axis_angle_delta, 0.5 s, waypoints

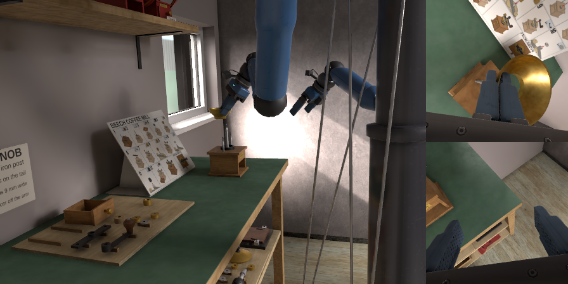R 623 -149 1041, 64 30 -71, 42 -91 0, 94. L 597 202 1069, 32 51 -80, 92 2 38, 6. Base. Camera -799 655 1219, 94 -27 -18, -29 -96 -6

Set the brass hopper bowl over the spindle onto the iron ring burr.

right position: 0.0 0.0 0.0
left position: 3.3 -3.1 -1.7; rotation: -0.09 -0.04 -1.00 6.6; gripper: 0.0
base: 0.0 0.0 0.0
